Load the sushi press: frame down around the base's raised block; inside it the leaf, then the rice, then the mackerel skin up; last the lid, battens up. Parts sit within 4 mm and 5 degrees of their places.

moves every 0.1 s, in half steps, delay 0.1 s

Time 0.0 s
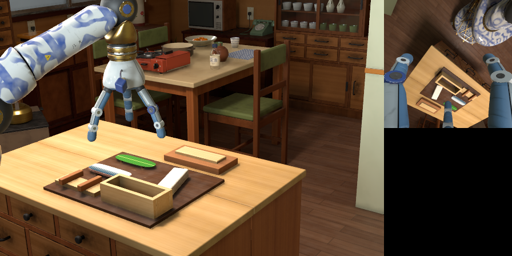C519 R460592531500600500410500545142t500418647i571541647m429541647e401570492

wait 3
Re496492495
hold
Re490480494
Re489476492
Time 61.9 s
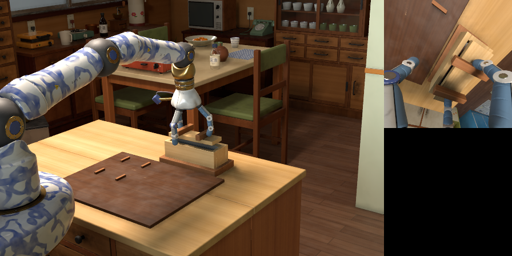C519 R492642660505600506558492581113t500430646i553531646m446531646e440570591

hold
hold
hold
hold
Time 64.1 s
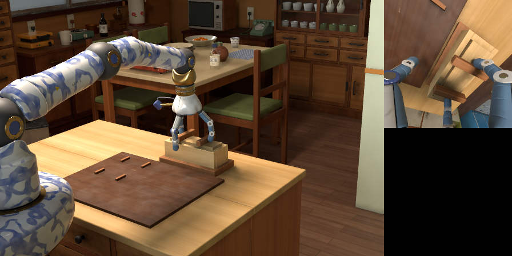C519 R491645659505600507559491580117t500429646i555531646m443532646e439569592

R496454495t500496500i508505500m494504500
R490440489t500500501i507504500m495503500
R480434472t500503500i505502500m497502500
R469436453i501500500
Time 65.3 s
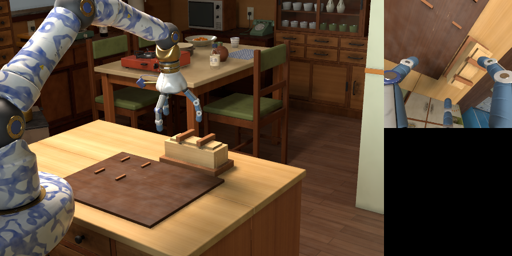C519 R481625645505600507559491580126t500429646i561535646m439535647e428537582

hold
hold
hold
hold
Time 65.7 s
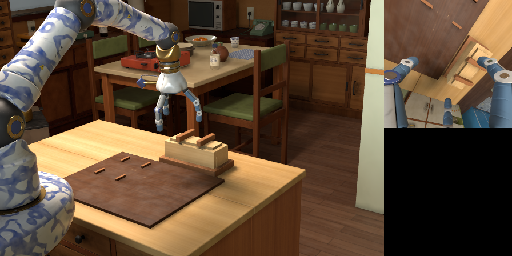C519 R481625645505600507559491580126t500429646i561535646m439535647e428537582

hold
hold
hold
hold
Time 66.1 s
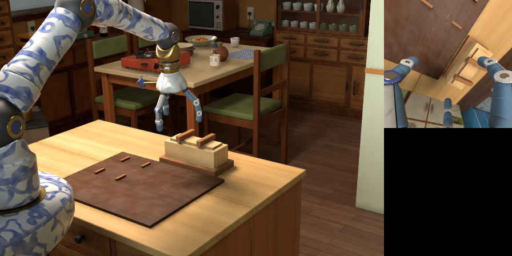C519 R481625645505600507559491580126t500429646i561535646m439535647e428537582

done
